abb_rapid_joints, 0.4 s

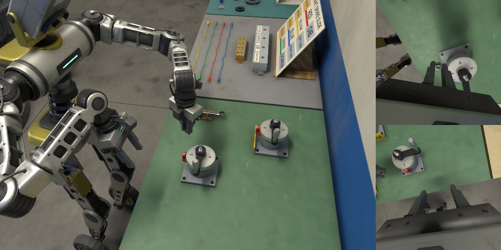R joints 69 49 -57 130 -111 102 62, 408 -169 1071, 38 6 -92, 15 -99 0, 58. L joints 77 16 -74 81 -104 100 130, 484 47 998, -1 0 -100, 93 -38 -1, 16. Torso joints 470. Base. Camera 798 -647 1780, -29 64 -71, 93 37 -4
T_ROB_R: MoveAbsJ [68.9,49.4,-57.2,129.7,-111.5,101.6,61.8], vmax, fine, tool0;
T_ROB_R: g_MoveTo 57.7;
T_ROB_L: MoveAbsJ [76.6,16.2,-73.8,81.2,-104.5,100.5,129.8], vmax, fine, tool0;
T_ROB_L: g_MoveTo 16.3;
Set_torso [470.4];
Set_base [0.0,0.0,0.0];

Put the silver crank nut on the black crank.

T_ROB_R: MoveAbsJ [68.8,49.4,-57.2,129.7,-111.5,101.5,61.8], vmax, fine, tool0;
T_ROB_L: MoveAbsJ [81.6,-0.1,-72.7,51.3,-107.5,98.2,140.9], vmax, fine, tool0;
T_ROB_L: g_MoveTo 0.0;
Set_base [0.1,0.0,0.0];
